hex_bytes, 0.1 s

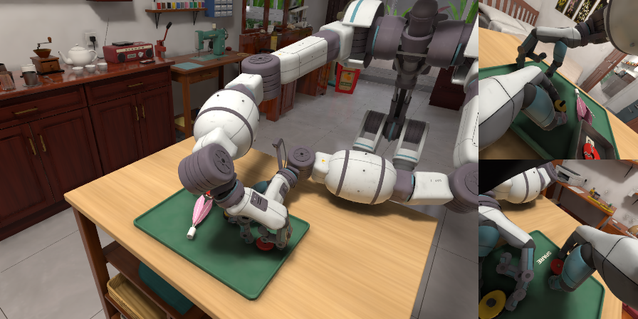R 79 520 525, 6 98 17, 97 -2 -24, 34, tips 22 21 153, 21 96 155, 9 54 92. L 5 529 633, -89 45 -11, -12 1 99, 20, tips 25 -29 153, 24 -84 155, 9 -56 79. Camera 548, 2 50 87, 100 -3 0

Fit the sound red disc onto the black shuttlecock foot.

7FB80B7FE800800800BA17F28178007FE7EF80A800800800800800800800800800F51800800800800800800800800800
